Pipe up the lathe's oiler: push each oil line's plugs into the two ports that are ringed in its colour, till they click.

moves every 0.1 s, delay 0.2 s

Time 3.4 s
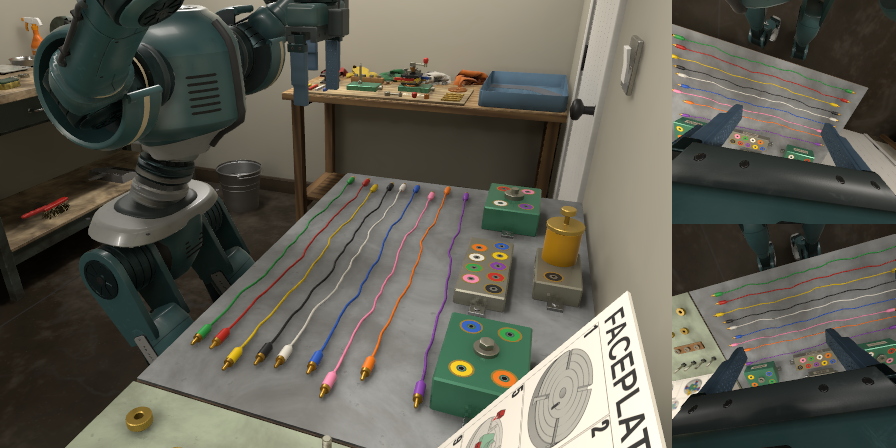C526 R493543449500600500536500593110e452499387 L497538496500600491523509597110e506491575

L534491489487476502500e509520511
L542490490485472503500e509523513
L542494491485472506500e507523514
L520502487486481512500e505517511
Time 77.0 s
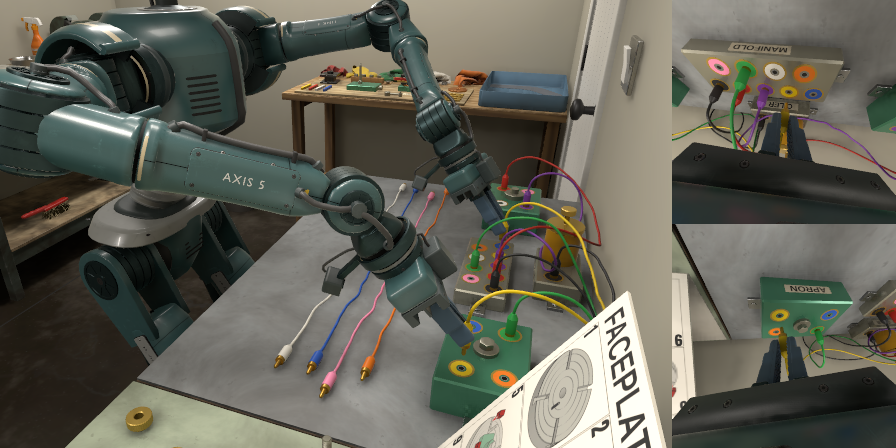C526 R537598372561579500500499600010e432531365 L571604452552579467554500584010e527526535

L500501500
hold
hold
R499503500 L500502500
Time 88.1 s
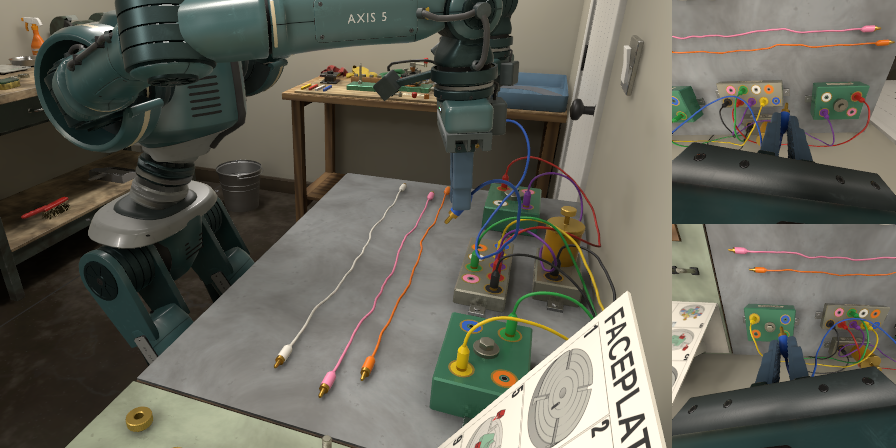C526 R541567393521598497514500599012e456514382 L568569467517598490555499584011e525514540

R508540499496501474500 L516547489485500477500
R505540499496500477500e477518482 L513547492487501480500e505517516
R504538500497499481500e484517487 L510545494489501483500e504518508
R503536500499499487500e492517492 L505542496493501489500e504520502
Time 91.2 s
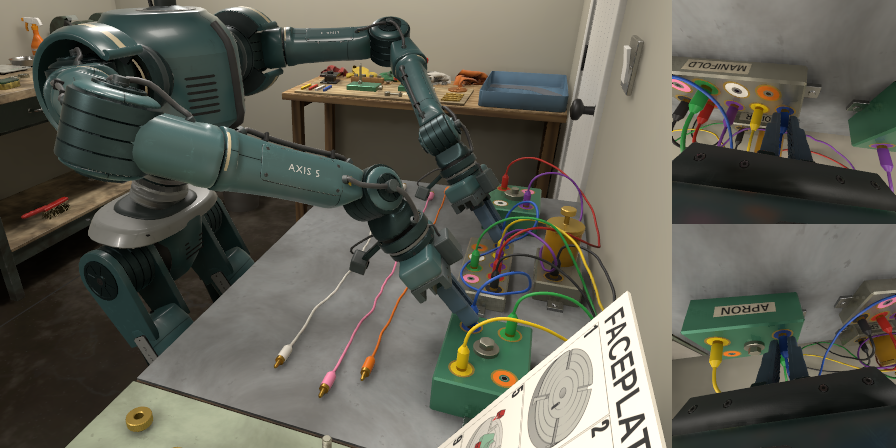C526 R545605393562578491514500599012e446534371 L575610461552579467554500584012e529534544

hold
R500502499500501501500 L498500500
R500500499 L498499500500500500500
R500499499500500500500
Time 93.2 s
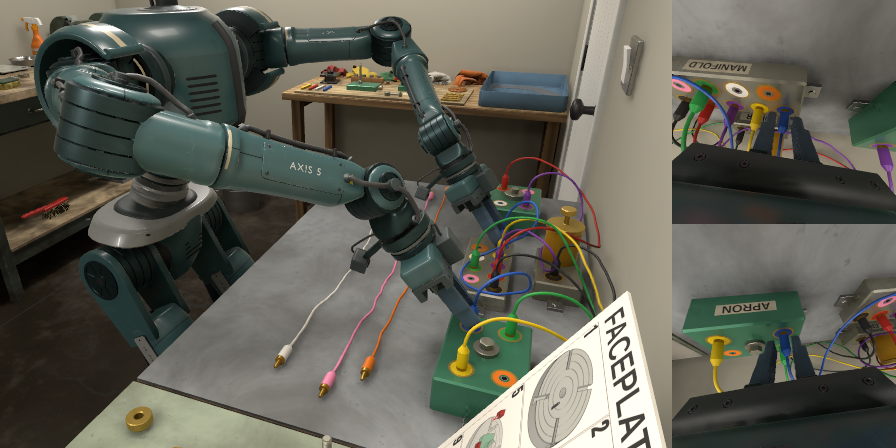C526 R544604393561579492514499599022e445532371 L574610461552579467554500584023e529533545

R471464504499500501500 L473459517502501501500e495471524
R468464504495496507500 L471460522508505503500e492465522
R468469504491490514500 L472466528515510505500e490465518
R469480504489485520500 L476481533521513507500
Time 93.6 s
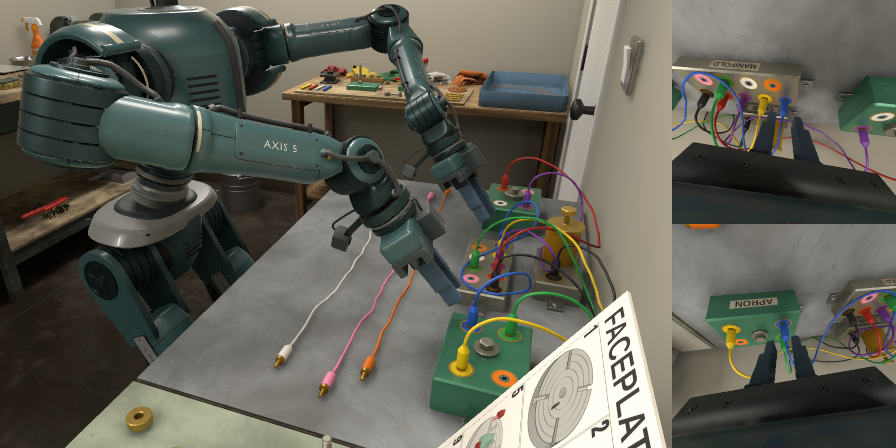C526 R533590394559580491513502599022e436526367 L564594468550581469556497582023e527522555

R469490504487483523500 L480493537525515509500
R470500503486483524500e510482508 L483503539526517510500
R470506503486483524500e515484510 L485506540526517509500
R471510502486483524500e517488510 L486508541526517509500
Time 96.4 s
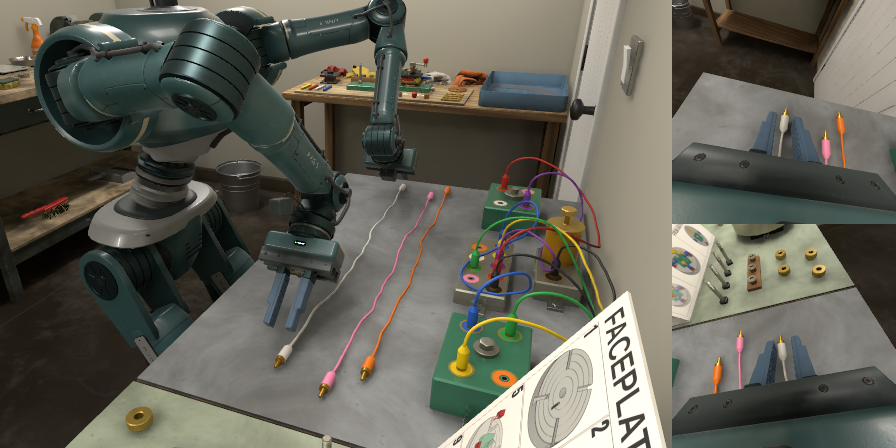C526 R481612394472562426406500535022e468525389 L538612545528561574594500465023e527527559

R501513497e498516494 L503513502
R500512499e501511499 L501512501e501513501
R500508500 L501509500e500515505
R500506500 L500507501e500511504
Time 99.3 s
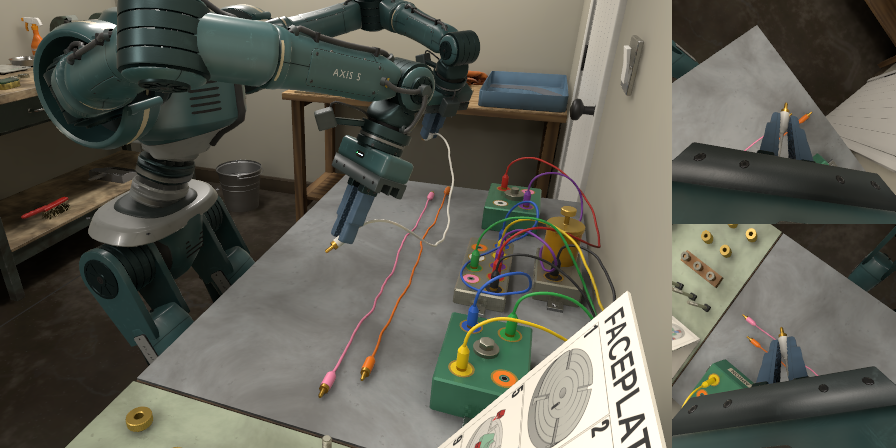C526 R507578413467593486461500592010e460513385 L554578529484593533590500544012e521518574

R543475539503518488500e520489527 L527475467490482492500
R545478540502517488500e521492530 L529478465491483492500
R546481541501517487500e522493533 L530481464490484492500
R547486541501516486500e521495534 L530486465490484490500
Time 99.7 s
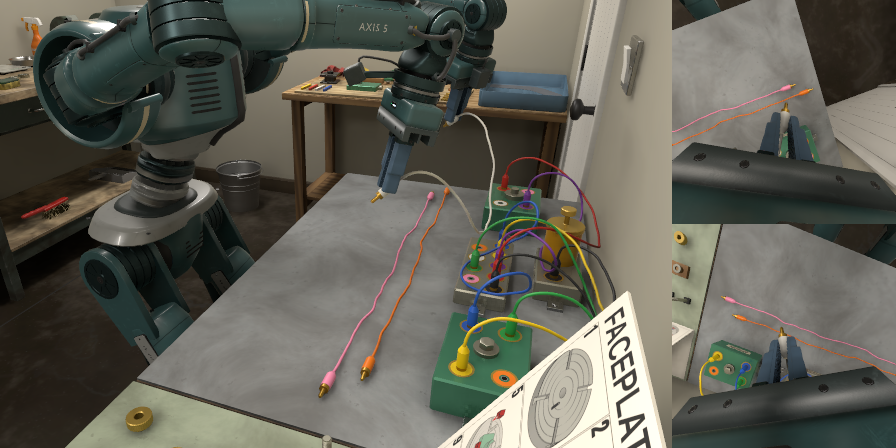C526 R524567429481598497487500599010e468508396 L565567516488598515575500566012e523514565

R547495539500514483500e517498531 L529493467489486486500
R546505535499513479500e513500525 L527501470487487483500
R542520527498510475500e507502513 L523513477485490480500
R536532518497507473500e503503503 L518524484485493478500
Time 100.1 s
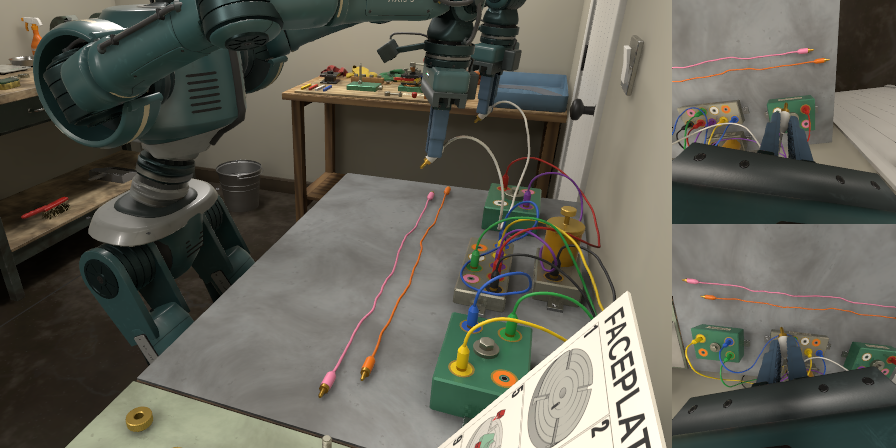C526 R541563443501600500506500600010e475507409 L576563504501600500561499579012e524514559

R528543510496503473500 L511533492485497477500
R522548504496501473500 L506538496485499478500e493517538
R517549501497500475500 L504540499487500480500e493517532
R513547500497499479500 L503539499489501482500
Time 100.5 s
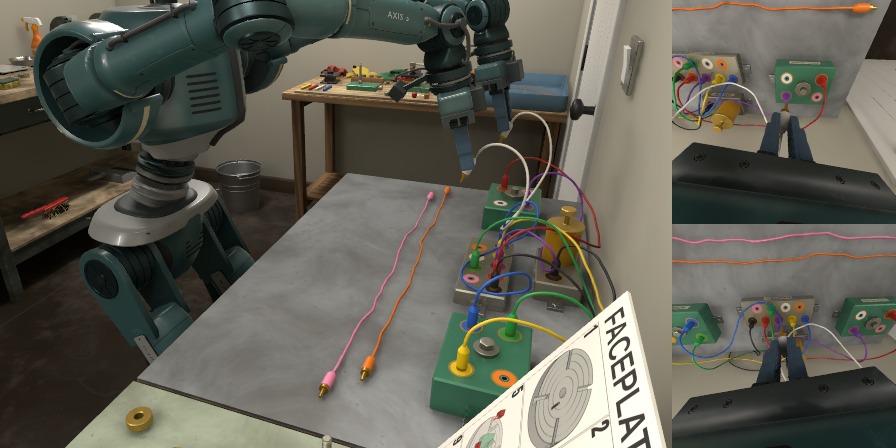C526 R557579451541591493516500599010e476510410 L583576498535591479553499585012e523519572

R508544500498499486500 L501537499492501488500
R504541500499499492500 L500536499495501493500
R502532500e505527495 L500529499
R500523499 L500522500
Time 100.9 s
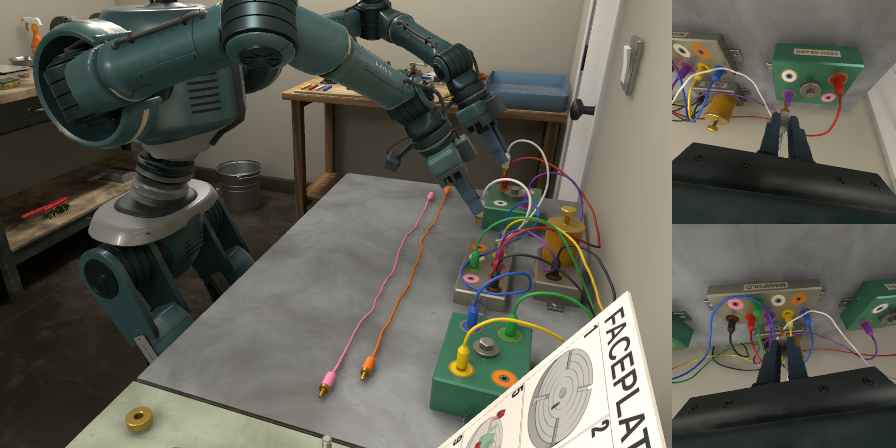C526 R561597451560579491515500599010e479517411 L584591497551580468554500584012e521527579

R500513499 L500513500
R500507500 L500507500
R500503500 L500503500
hold
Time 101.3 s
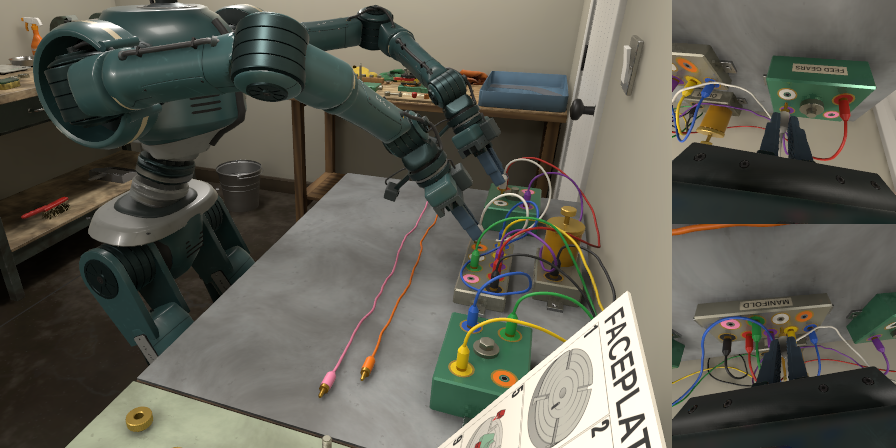C526 R561604451561579492514499599010e481523410 L583598497552579467554500584012e522530578

hold
hold
R501503500 L500503501
R501506499 L501506500
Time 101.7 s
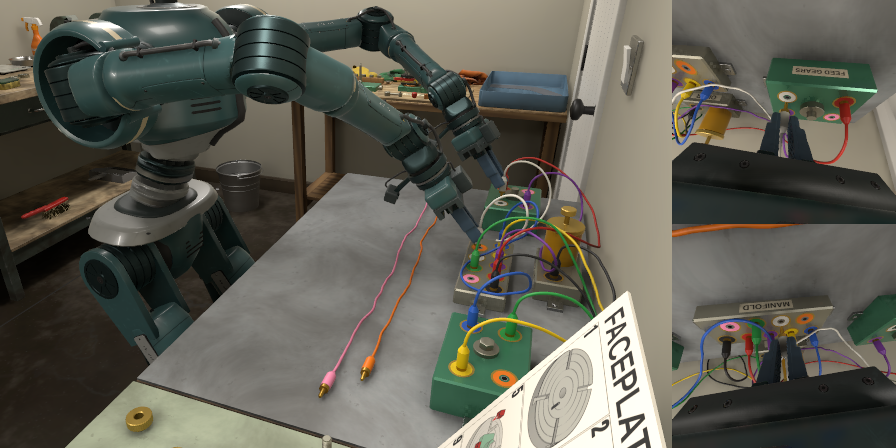C526 R561604451561579491515500599010e481523410 L583598497552579467554499584012e522530578

R501510499 L501509500
R500511500 L500510500
R499513501 L499512501
R499514500500500501500 L499514501501500501500e502503496
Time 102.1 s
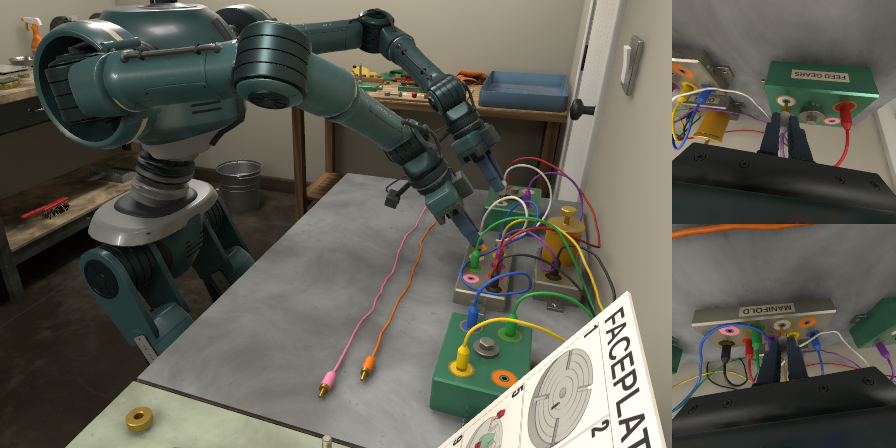C526 R561608451561579492514500599010e481526410 L584601497552579467554499584012e522532578

R498518499500500503500 L499518501502500503500e503502493
R498521499500500504500 L499522502
R497527499500500506500 L498527502503500504500
R497529499501501507500e501523499 L498529503503500506500
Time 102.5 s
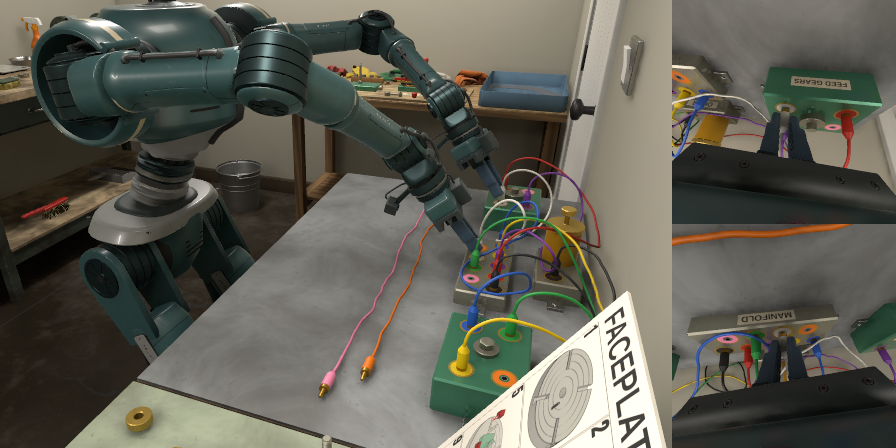C526 R561611451561579492514499599011e482528411 L583604497552579467554499584012e523533576

R496530499e501523498 L497531503
R497528499501500507500 L498529503
R498518499501500505500 L499519502503500504500
R499507499500500502500 L500509502501500502500
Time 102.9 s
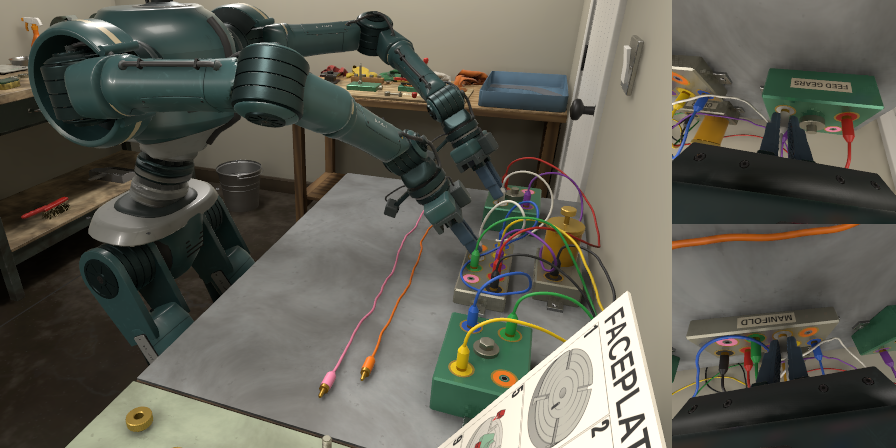C526 R561611451561579491515500599011e482531410 L584604497552579467554500584012e523533576

R499505499500500501500 L500506501501500501500
hold
hold
R500502499 L500502501
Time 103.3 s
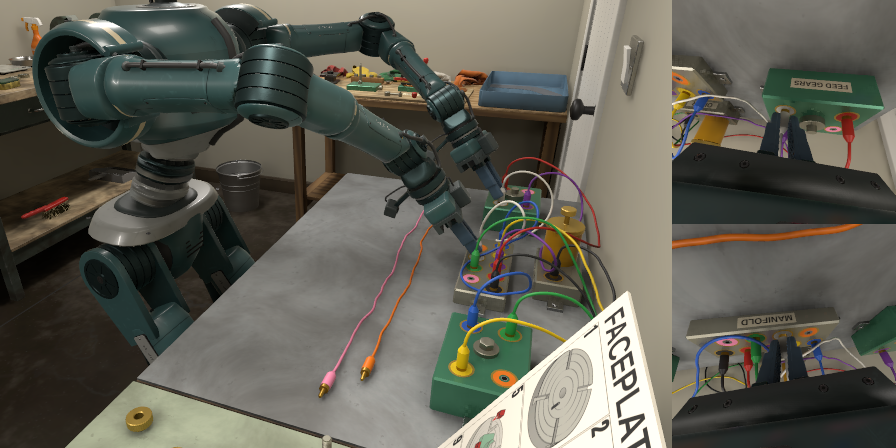C526 R561611451562578491514500599010e481531409 L584604497552579467554500584012e523533577

R500499499 L500500501
R500498499 L500499501
L500499501500499500500
hold
hold
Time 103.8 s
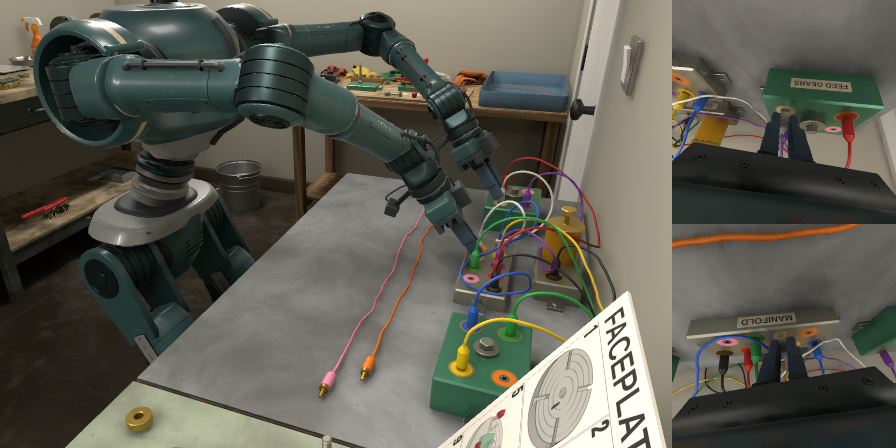C526 R561611451560579491514500599010e481531409 L584604497551579467554500584012e523533577

R500498499500500499512 L500499501501500500510
hold
hold
hold
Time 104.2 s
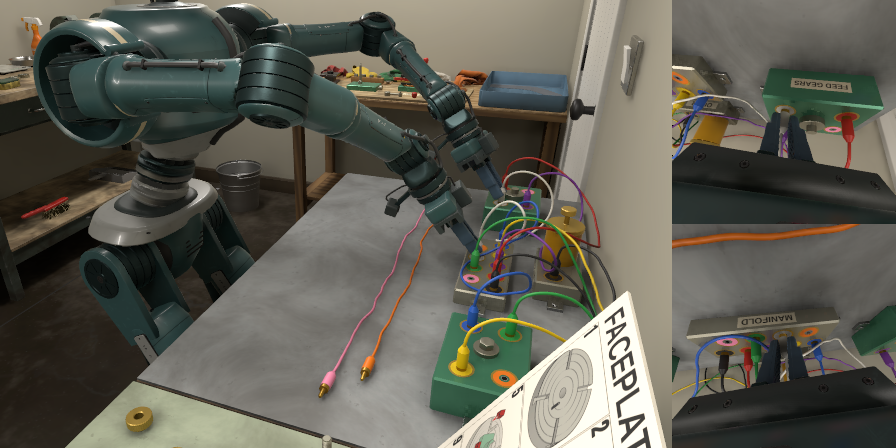C526 R561610451561579492514499599022e481530408 L584604497552579467554500584022e523533577

R499499500 L499499500
R492491501 L495492503
R484480502 L489483507
R473466504499500501500e489471488 L482471512
R465457504498498503500e485461487 L476465515501501500500e484483524
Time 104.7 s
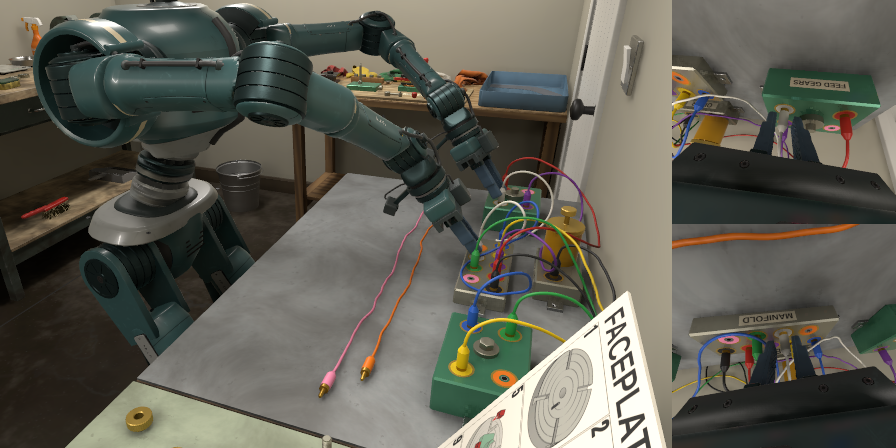C526 R558606451561579492514499599022e480527406 L582600499552579467554499584022e521531580

R460459497495494508500e480459485 L476466516509506503500
R459468487492489515500 L479472515517511506500
R463483475489486520500 L481481513523515508500
R468495467487484522500 L481489514525517509500
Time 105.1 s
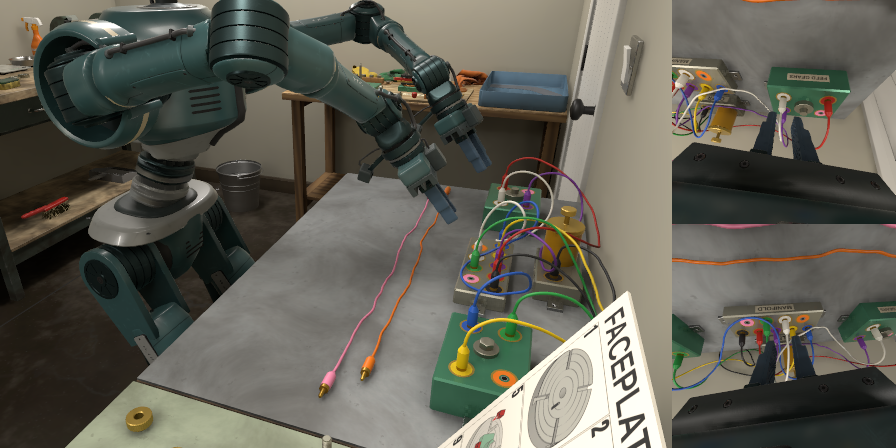C526 R545592451556582491509505599022e472512400 L573588504548583471558494581022e517523586

R470503463486483523500 L481497515526517509500
R471505461486483524500 L482502516526517509500
R472505461486484524500e493496494 L483506516526517509500
R472504462487484523500e495496497 L484508515526517509500
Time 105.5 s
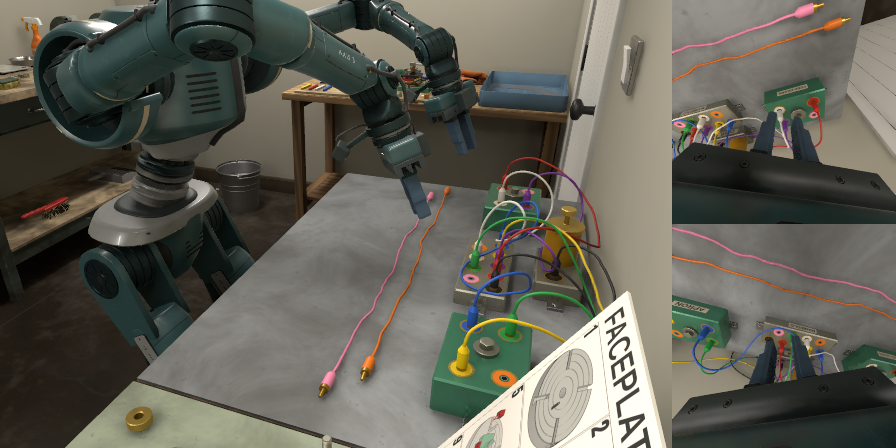C526 R531589437531594484482522596022e466509394 L565584510533594493577477560022e518517581

R472504462487483523500e496498497 L484510515526516509500
R471504462486483523500e498500498 L484511515526516508500
R472504462486483523500e500500499 L485511515526516508500
R473503462486483523500e500506496 L485511514526517508500
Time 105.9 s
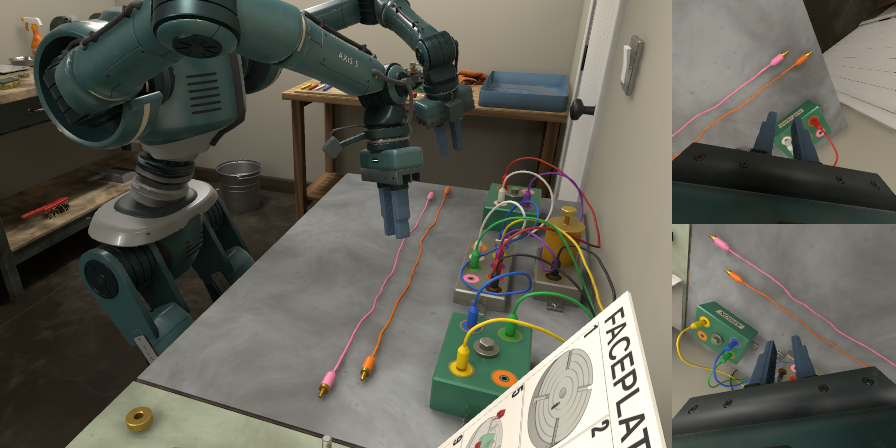C526 R518591419502595468448528581022e464508393 L558588518522594525593472525022e521514571

R473504462486484523500e500511493 L486512514526517509500
R472505462486484523500e500509495 L488514513525516509500
R473504462486483522500e500503498 L492516513524515508500
R473505463487483522500e501502500 L494517512523515507500
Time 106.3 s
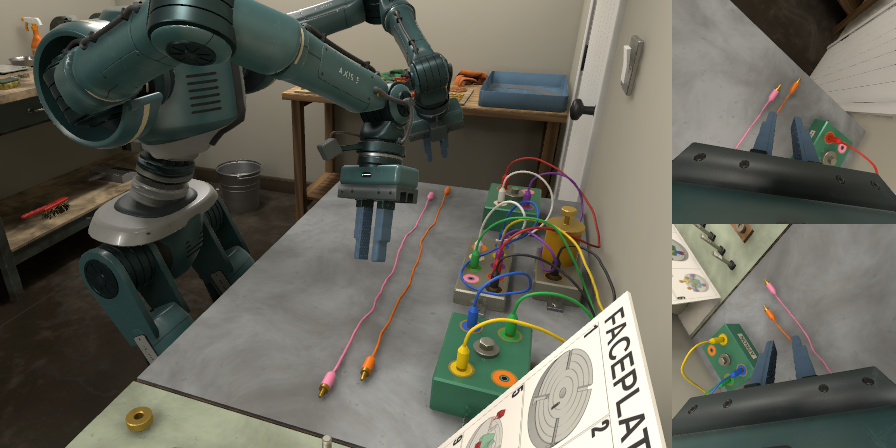C526 R508592405484586451426522563022e464510391 L552592523521584550598479496022e525514559

R477511465488485520500e502509498 L497518510521514507500
R481519468490488518500e503521494 L500519508518512506500
R488527474493492512500e505527494 L503521507512508504500
R494530481495495507500e504527494 L505522507507505502500
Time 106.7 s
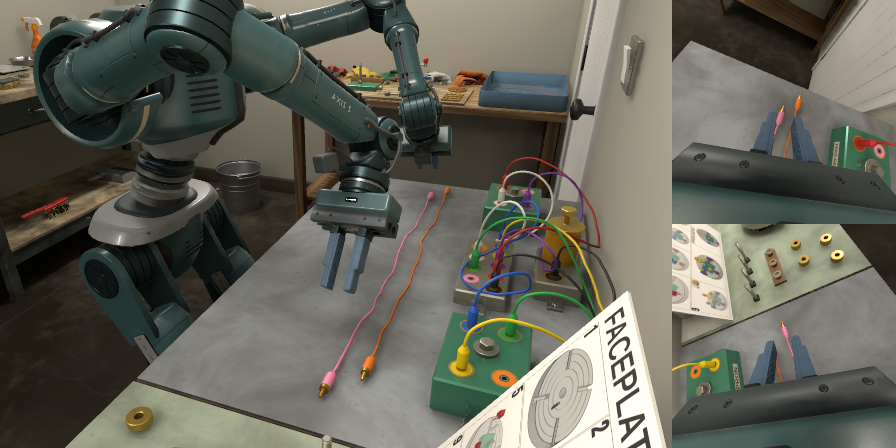C526 R497597388473567430408504539022e465515389 L550601528526565571595496469022e527519548

R498527487e501528492 L505520506503502501500
R499521491499499501500 L504515505e502512501
R500513495 L502508502e502512505
R500507498 L501505502e501508506
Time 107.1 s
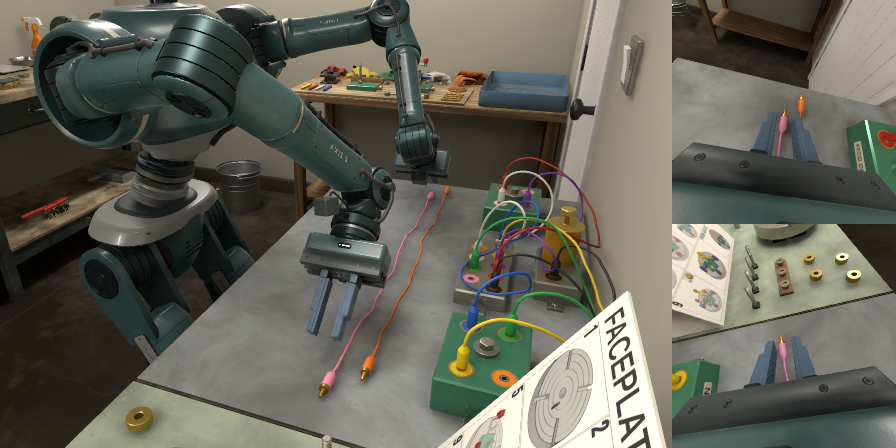C526 R496607383472562426406500535022e466525386 L552608530528561574594501465022e528525545

R501502500 Le501505503
hold
hold
hold
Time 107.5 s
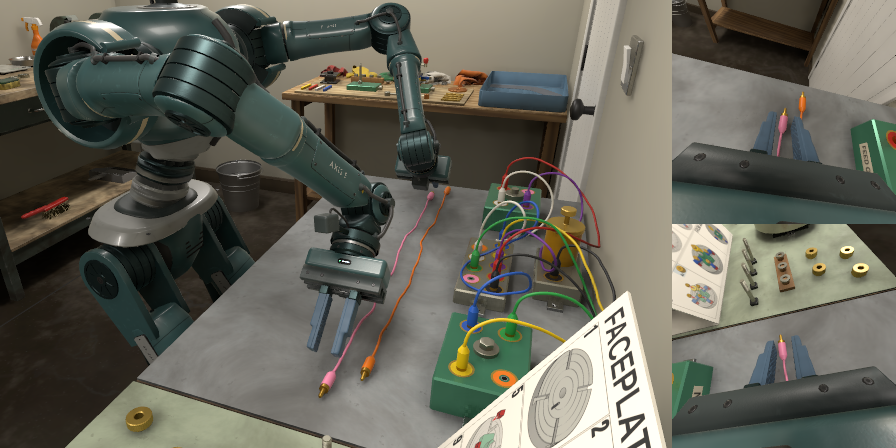C526 R496609382473562426406500535022e466526387 L553610531528561574594500465022e529527547

hold
R502507497 L502507503
R503514493e499515497 L505513506
R503518493e498521495 L505517507
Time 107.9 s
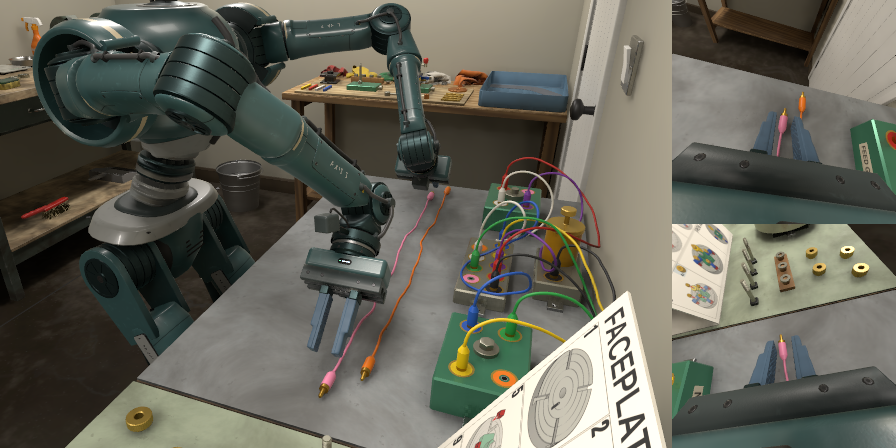C526 R496610381473562426406500535022e466527387 L553611531528561574594500465022e529528547

R502516495e498518496 L504516504500501500500e501514501
R501513498 L502513502e501515503
R500511499 L500512502e501516503
R500508500 L500508500
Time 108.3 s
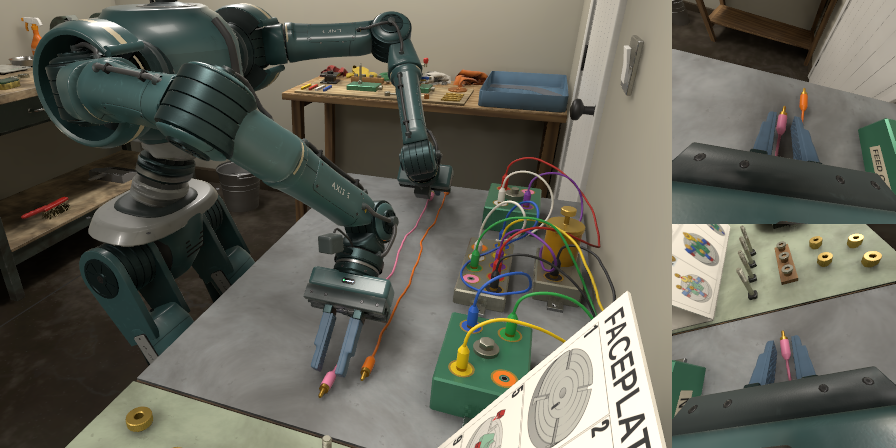C526 R497617379472562426406500535022e466534386 L554617533528561574593500464022e529534548

R500506500 L500506500
hold
hold
R500503500501501500478 L500502500500500500478
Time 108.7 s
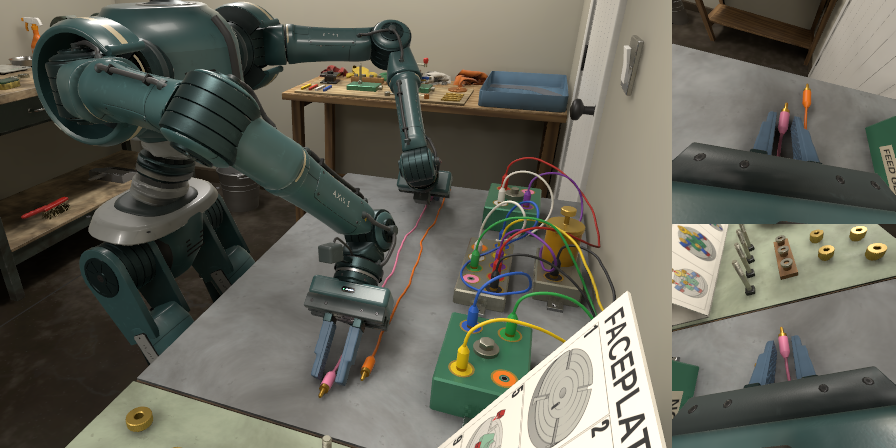C526 R497619379473561426406500535022e467535386 L554619533528561574593500464022e529536548

hold
L501502499499500500500
hold
hold
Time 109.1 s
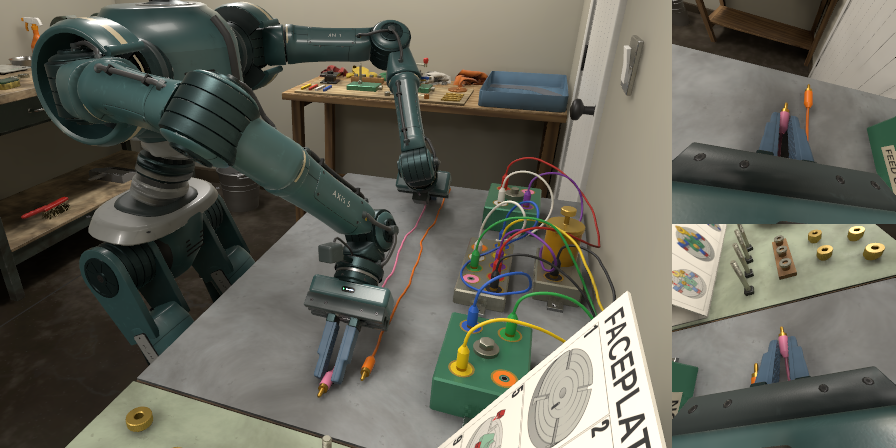C526 R496619379472561426407500536012e467535386 L554619533528561574593500464012e529536548

hold
R501494500502502499500 L502494499497498501500
R502484501505506498500 L503484499495496502500
R505471504507512496500 L504471499492493502500
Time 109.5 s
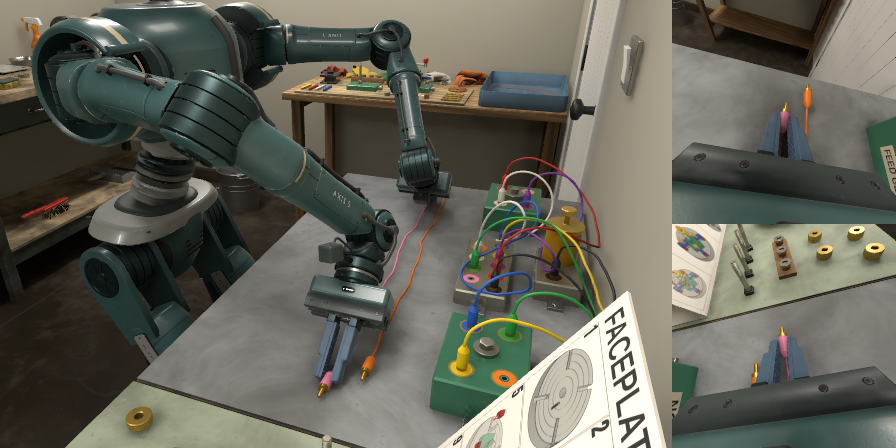C526 R497618379471563428407500538011e466535386 L555618533526563573594500466012e529536548

R508464508509516495500 L505464498490491503500
R512460512511520493500 L510461496488489503500
R514460514512522492500 L512460495486487503500
R516460516512523491500 L514460494485486503500e494482517
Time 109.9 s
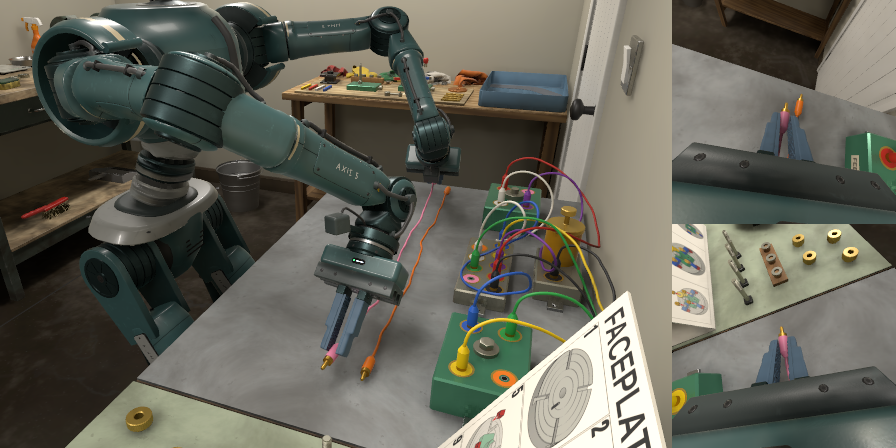C526 R501603383461575446419501559012e462528383 L558603532514574566598500479012e528527557

R517461518511523490500e496484500 L515461494485486502500e494484512
R520462520510523488500 L516463493485486501500e494486512
R523463523509523487500 L516464492485487500500e495487509
R525466526508522488500 L517466492485487500500
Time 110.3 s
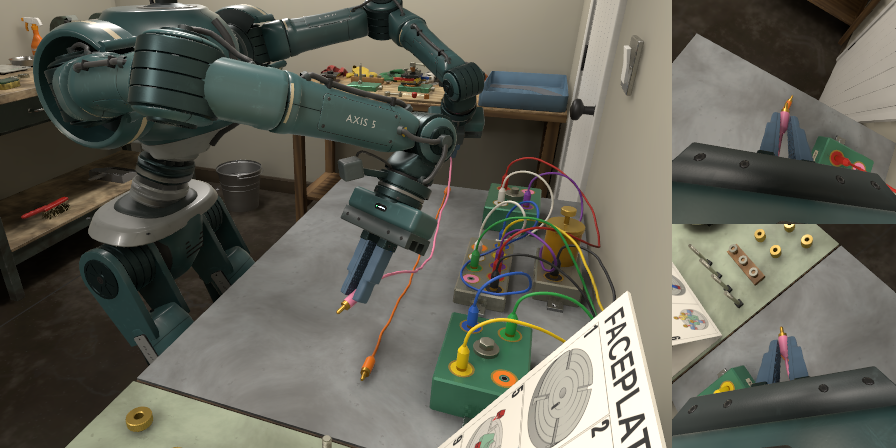C526 R508587391461588472443500582012e460522382 L564587529500587549600500500012e526521563

R527467529507521488500 L518468491485487499500
R530470532506521487500 L518470490486488498500
R533471535504520487500 L519472490487488497500
R536473538503519487500e516487521 L519474489488489497500
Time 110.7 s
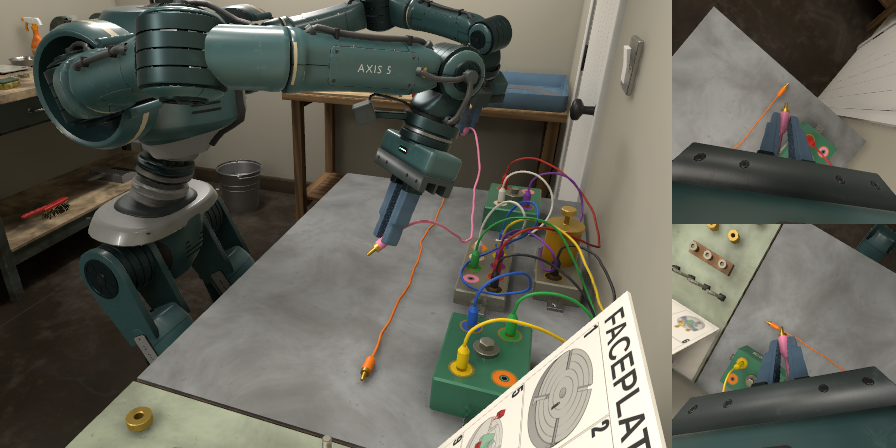C526 R518575401470595490468500595011e463518386 L571575526495595532599500516012e524517565

R538476540502518487500e517487524 L520477489488490497500
R539481541502517487500e516490525 L521480488487490496500
R539486540501516485500 L523485487485490495500
R538497538500515481500 L525494487482491493500
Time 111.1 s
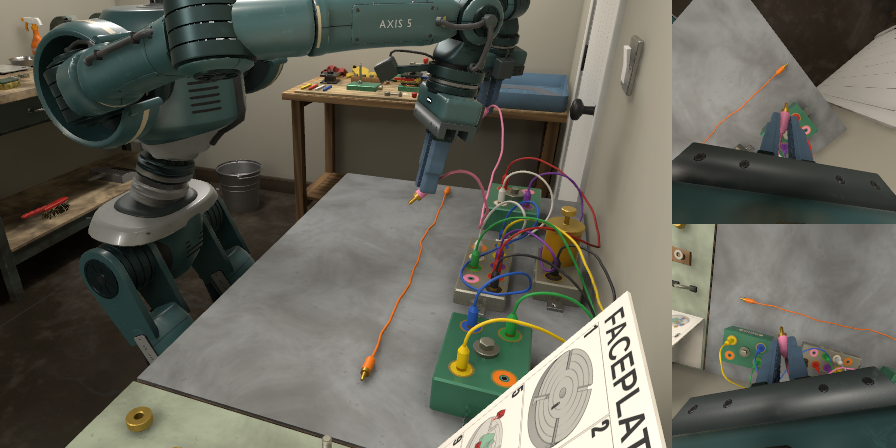C526 R536564420489599500496500600011e469513395 L580564520496599511594500533012e524515562

R536508533499513477500 L527504488479493491500
R529523523498510474500 L528516490477495490500
R522535513497506473500e492505486 L527527490476496489500e498522526
R515545505497503473500e490508482 L526535492476498489500e496527528
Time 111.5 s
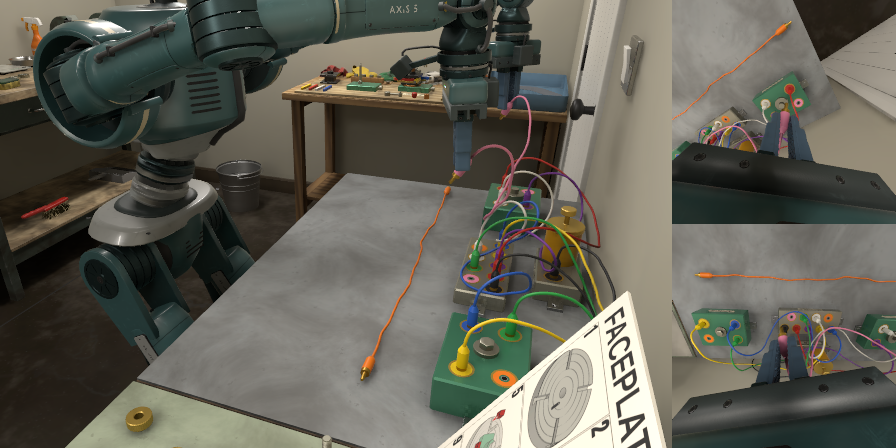C526 R549569432522598497514500599011e472513399 L591567516509598481591500542012e525520566

R511547501497501474500 L523538494476500489500e496531526
R507547500497500477500 L520539495479500490500
R505544500497499481500 L517538496482500491500
R503541500498499488500 L511536497488500494500
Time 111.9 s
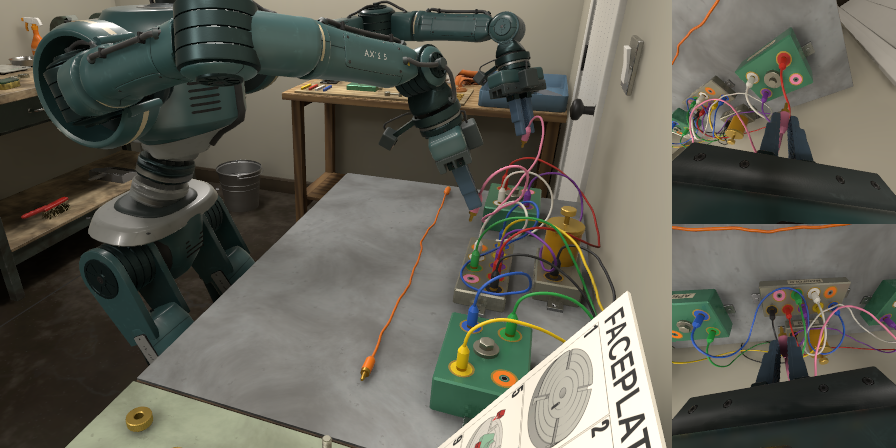C526 R554588433554584492515500599011e469517392 L600583513523585452590500543012e523532576

R502537500499500494500 L506534499494500496500
R501529500e505516502 L502528499
R500520499500500499500e504511502 L500521500
R500511499e502506501 L499512500
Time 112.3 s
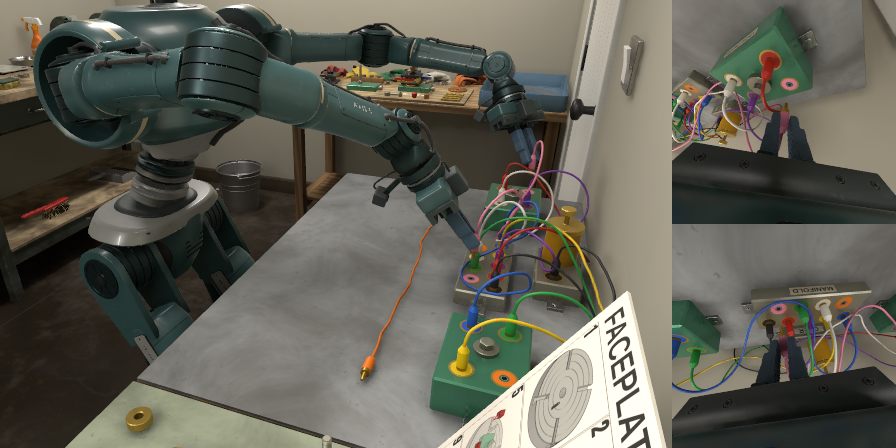C526 R555602433561579491515500599011e470526392 L603596512527579445590499543012e522542578

R500506499 L499507500
R500503500
hold
hold
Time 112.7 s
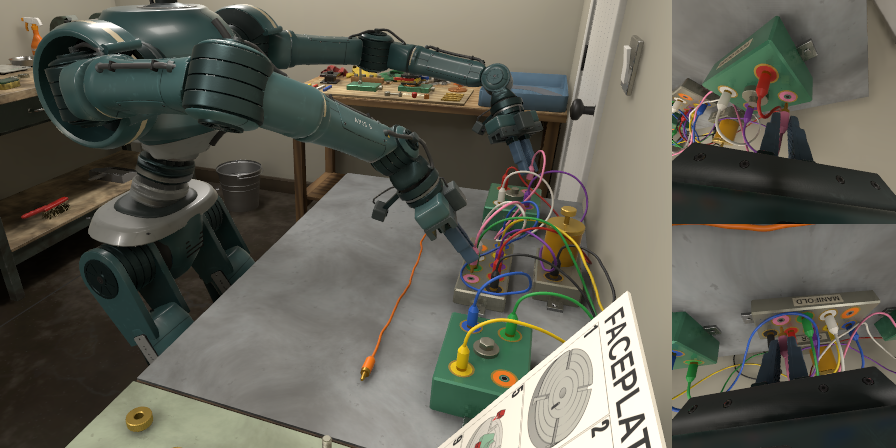C526 R555604433561579491514500599011e471528392 L603598512527579445590499543012e523543577

hold
R500503501 L500503500
R500506501 L500506500
R500509501 L500508500
R500511500 L500510500
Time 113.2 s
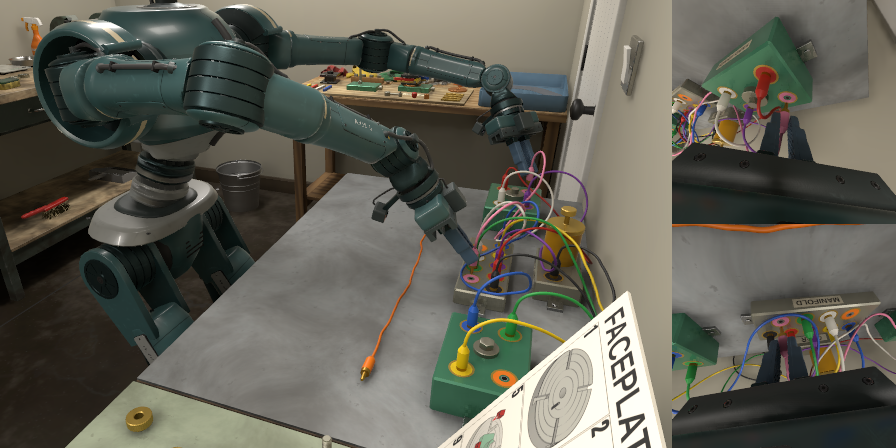C526 R554606433561579491514500599011e471528392 L603599512526579445590499543012e523544577

R500513500500500501500 L500512501
R499514500500500502500 L500514501501500501500
R499518500500500503500 L500518501503500502500
R498522500501500504500 L500524502
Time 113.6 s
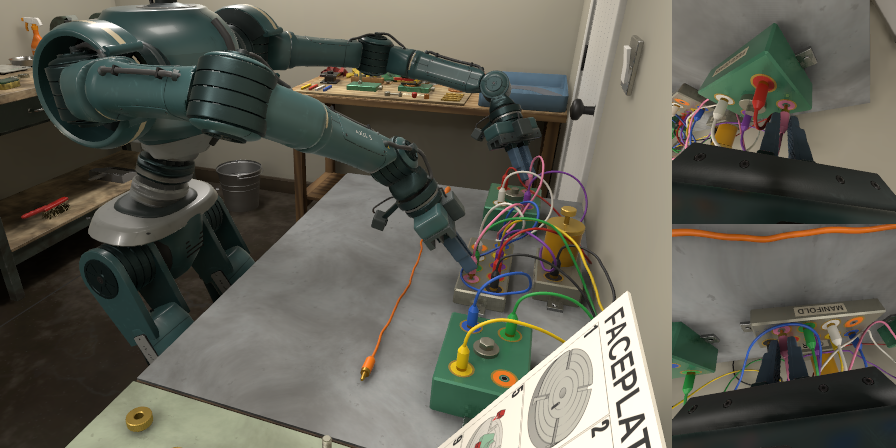C526 R554609433561579491514500599011e472531393 L603602513527579445590499543012e523545577

R498527500501500505500e505510505 L499529502504500503500e503505492
R497530500501500506500 L499533503506500503500
R497531500501500507500 L499534503
R497529500501500507500 L499532503
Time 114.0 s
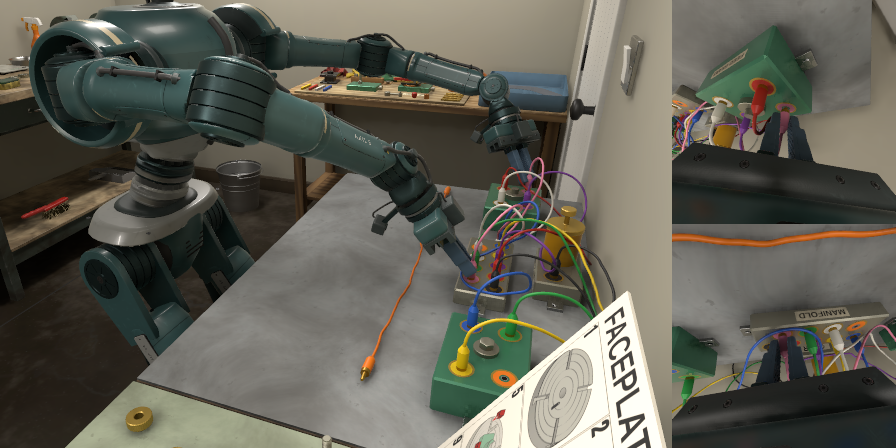C526 R555610433561579491514500599011e473532394 L603603513528579445590498544012e523545575

R498519500501500505500 L500521502503501504500
R499509500500500502500 L500508501501501503500
R499507500 L500505500500501502500
R500506500
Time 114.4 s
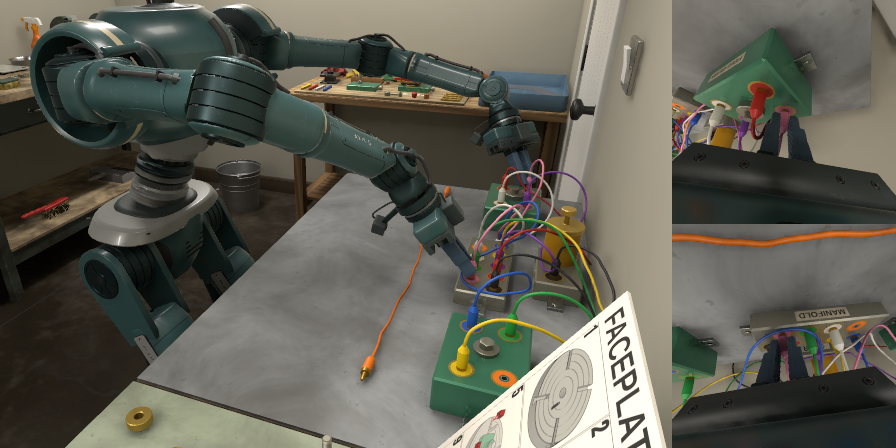C526 R555610433561578491514500599011e472532393 L603604513527579445590499543012e523546576

hold
R500506500500500501500
hold
hold
